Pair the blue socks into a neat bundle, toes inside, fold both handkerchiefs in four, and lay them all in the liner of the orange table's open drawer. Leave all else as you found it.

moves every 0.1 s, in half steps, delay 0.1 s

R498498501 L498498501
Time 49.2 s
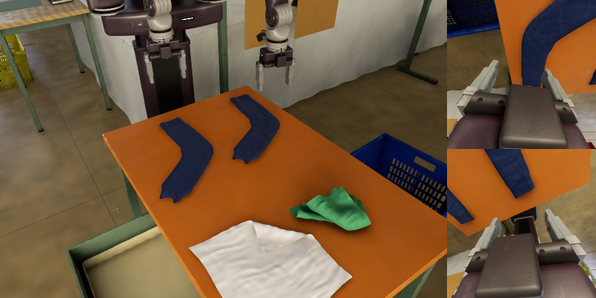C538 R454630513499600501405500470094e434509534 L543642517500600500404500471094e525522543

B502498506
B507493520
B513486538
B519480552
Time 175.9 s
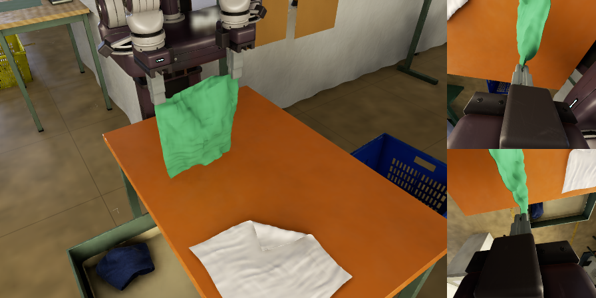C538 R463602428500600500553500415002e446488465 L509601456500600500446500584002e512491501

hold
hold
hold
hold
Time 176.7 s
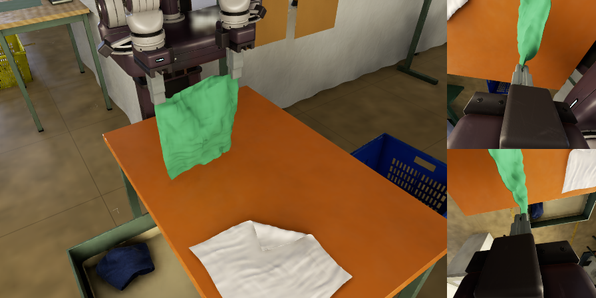C538 R463602428500600500553500415002e446488465 L509601456500600500446500584002e512491501

hold
hold
hold
hold
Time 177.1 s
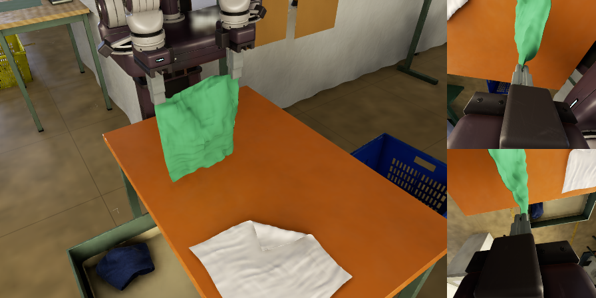C538 R463602428500600500553500415002e446488465 L509601456500600500446500584002e512491501

hold
hold
hold
hold
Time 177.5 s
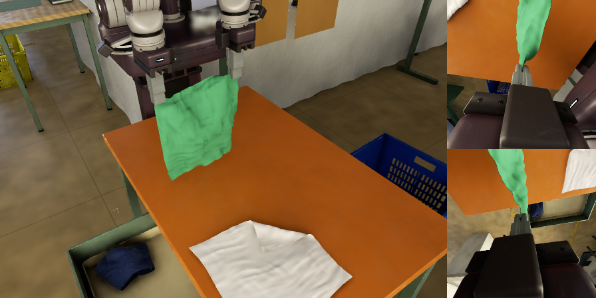C538 R463602428500600500553500415002e446488465 L509601456500600500446500584002e512491501

hold
hold
hold
hold
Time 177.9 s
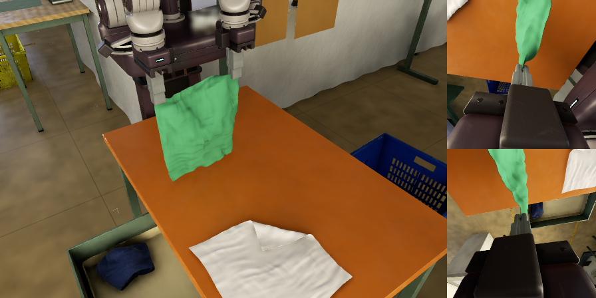C538 R463602428500600500553500415002e446488465 L509601456500600500446500584002e512491501

hold
hold
hold
hold
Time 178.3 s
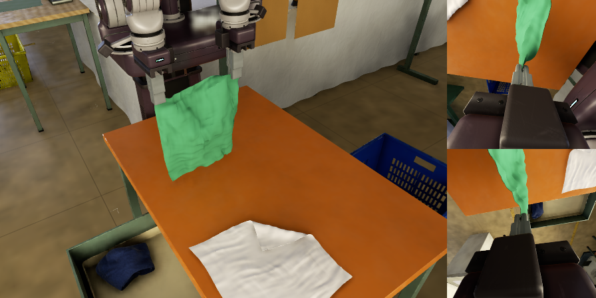C538 R463602428500600500553500415002e446488465 L509601456500600500446500584002e512491501

hold
hold
R508526491 L506526492
R516556479 L516556479
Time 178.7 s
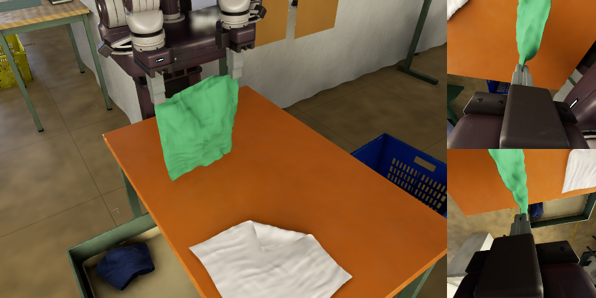C538 R464604428500600500553500415002e447489462 L509603456500600500446500584002e512492499

R524574464 L524572464
R531574453 L531574453
R536568446 L536570446
R539560441 L542560441
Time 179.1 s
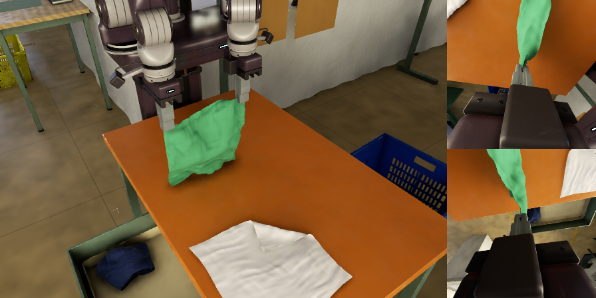C538 R470619418499600501553501415002e456499446 L515619446499600501446499584002e515503484

R542554438 L544552437
R545550436 L544548434
R547546432 L545546433
R546544430 L547544432
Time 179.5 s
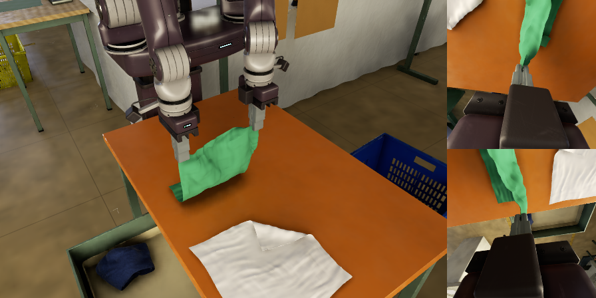C538 R479630404499600501553501415002e463512434 L524630432499600501446499584002e520515472

R547542429 L546544430
R546542430 L546542430
R544538434 L545538433
R539534444 L540534442
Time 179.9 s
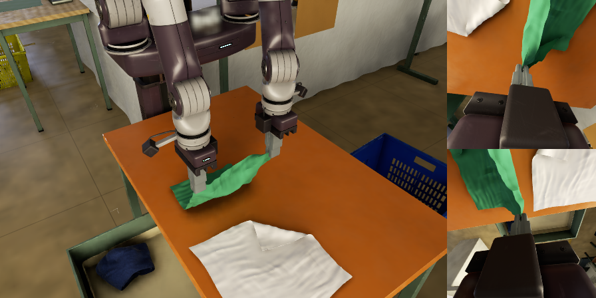C538 R487639391499600501553501415002e467522427 L532638419500600501446499584002e524527465

R521526469493500495500 L521528469492500499500
R501520502488500492500 L501518502485500497500
R480518535480500488500 L480516535475500495500
R467522554471500485500e492474512 L467520554469500495500e491478511
